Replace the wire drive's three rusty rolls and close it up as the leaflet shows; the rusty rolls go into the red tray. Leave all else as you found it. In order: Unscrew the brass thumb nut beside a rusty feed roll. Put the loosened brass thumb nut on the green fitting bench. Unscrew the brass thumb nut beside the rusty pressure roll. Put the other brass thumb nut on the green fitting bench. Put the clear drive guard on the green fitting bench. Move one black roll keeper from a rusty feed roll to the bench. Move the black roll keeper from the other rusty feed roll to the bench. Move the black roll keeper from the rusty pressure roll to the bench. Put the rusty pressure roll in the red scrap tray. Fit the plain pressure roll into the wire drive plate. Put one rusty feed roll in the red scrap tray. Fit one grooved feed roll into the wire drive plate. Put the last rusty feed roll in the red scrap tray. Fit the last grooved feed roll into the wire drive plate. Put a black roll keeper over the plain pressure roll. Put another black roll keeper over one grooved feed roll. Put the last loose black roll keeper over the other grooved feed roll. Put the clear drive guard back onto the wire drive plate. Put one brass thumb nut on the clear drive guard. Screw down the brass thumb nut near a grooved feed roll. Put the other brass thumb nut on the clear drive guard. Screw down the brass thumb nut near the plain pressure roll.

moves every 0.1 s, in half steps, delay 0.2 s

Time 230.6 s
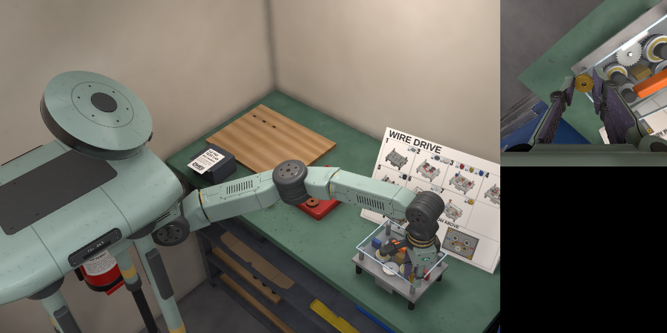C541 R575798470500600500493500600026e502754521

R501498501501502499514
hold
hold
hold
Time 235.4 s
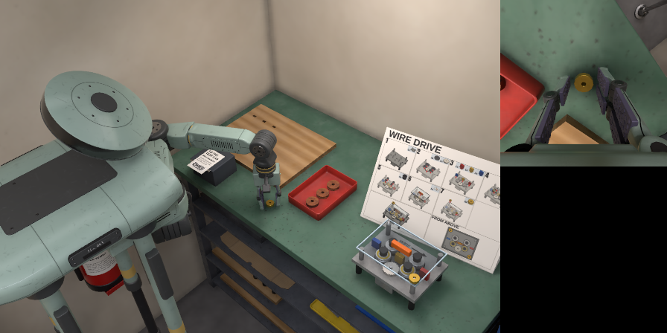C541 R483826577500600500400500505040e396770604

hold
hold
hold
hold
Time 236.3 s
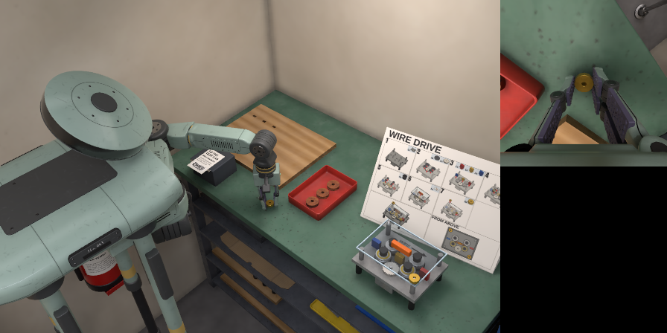C541 R483826577500600500400500505026e396770604

R541444476500472500500
R558444463500464500500
R569448457500462500500
R572454454500462500500
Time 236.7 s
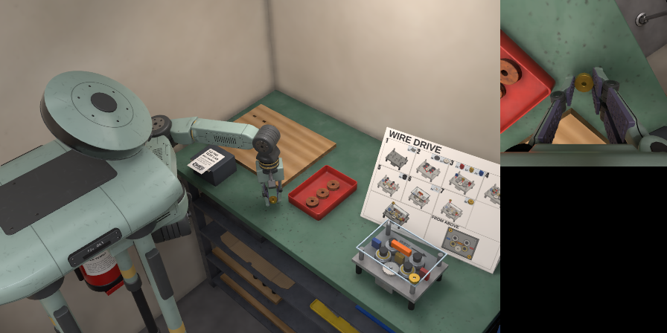C541 R487818574500600500400500493026e402765604

R573458453500460500500
R577460451500460500500
R576464453499462499500
R577466451500460497500
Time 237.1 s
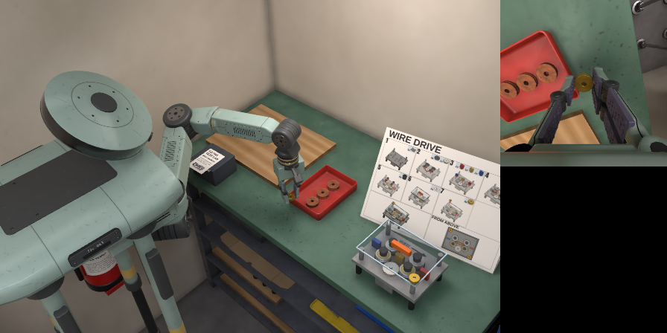C541 R502808565499600500407499464026e422756603

R577468451501460499500
R578468450500462500500
R578470450499460499500
R577472451500460497500
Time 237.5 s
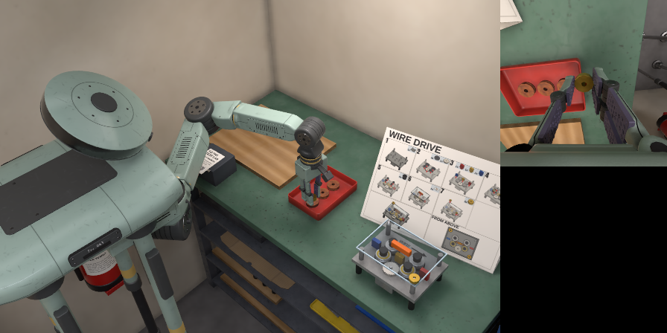C541 R519801555499600500421500439026e440748598

R580472451501460499500
R578476450501462499500
R580478448500462497500
R580480451500462497500
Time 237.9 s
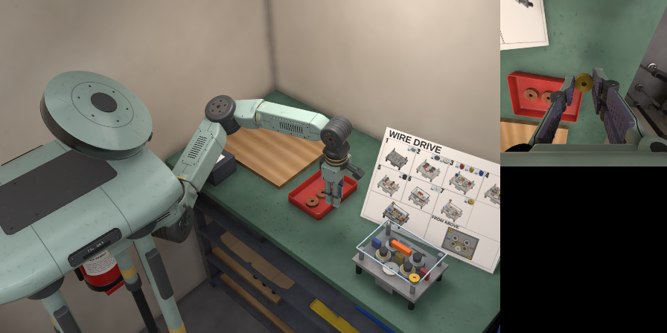C541 R536795544499600500442499418026e458742588

R581482450501460499500
R581486450501460499500
R579494453501462499500
R572504457501466499500
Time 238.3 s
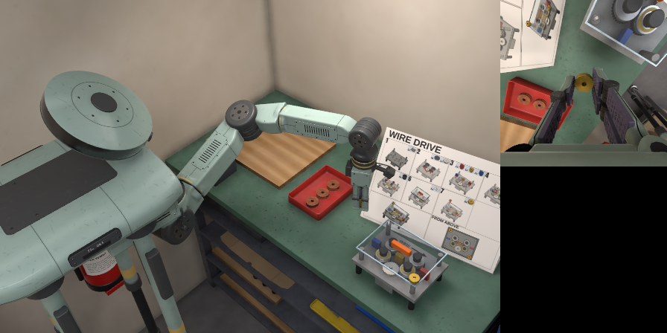C541 R553790533499600500468499405026e474740574

R550518469501476499500
R526526483500484497500
R511520497
R503508500
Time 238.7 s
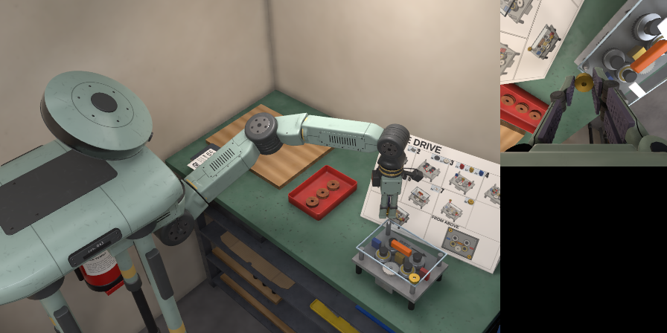C541 R568790523499600500492500400026e486741559

hold
hold
hold
R499504501
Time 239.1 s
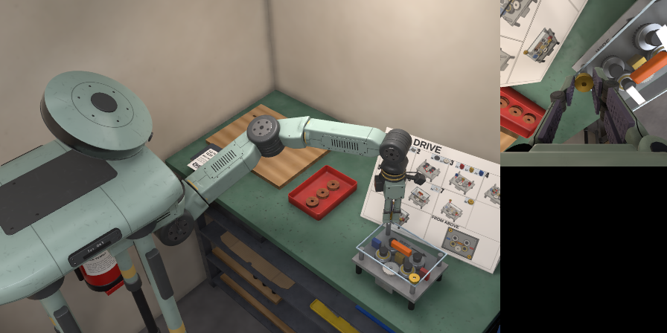C541 R569793523500600500495500400026e487743559

R499508501
R500510500
R500508500
R500508500
R500510500
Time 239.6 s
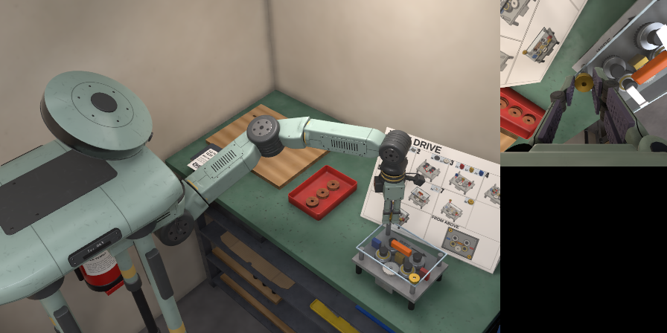C541 R569794523500600500495500400026e486743559

R500510500
R500508500
hold
R499502501
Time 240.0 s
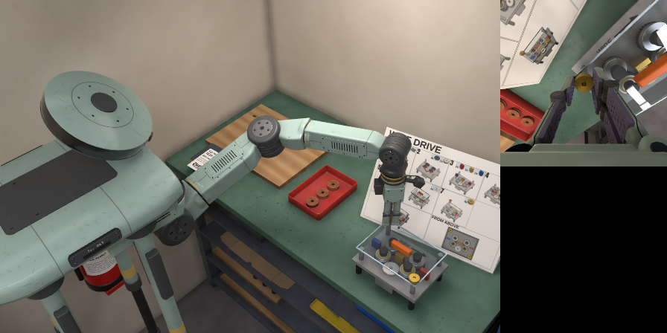C541 R569796523500600500495500400026e487744560

hold
hold
R500500500500540500500
R501500501500582500500
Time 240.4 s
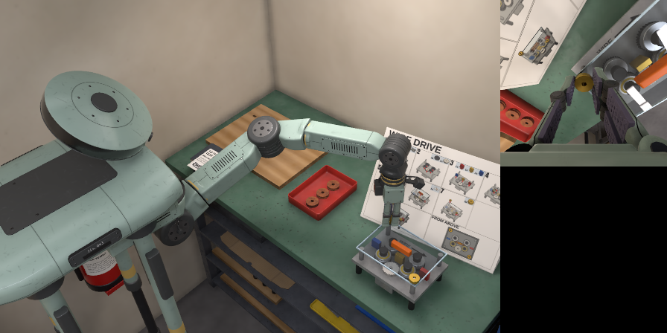C541 R569797523500600500495500400026e487744560

R501500501500600500500
R501500501500600500500
R501500501500600500500
R501500501500602500500
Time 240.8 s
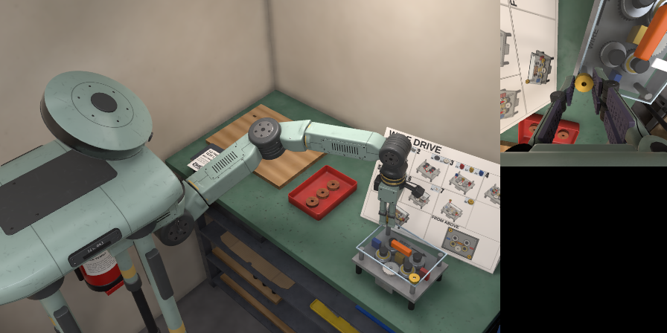C541 R569797523500600500443500418026e487746560

R501500501500602500500
R501500501500602500500
R501500501500600500500
R500500500500600500500
